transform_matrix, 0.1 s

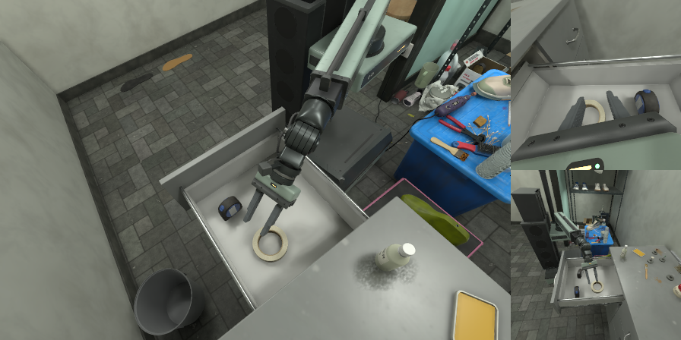R 248 -721 715, 8 -73 -68, -99 -10 0, 48. Camera 439 -821 1351, -42 29 -86, 69 72 -10
matrix: 0.070 -0.995 0.076 0.248 -0.674 -0.103 -0.731 -0.721 0.735 0.000 -0.678 0.715; gripper: 0.048

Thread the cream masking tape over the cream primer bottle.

matrix: 0.070 -0.995 0.076 0.247 -0.675 -0.103 -0.730 -0.721 0.734 0.000 -0.679 0.687
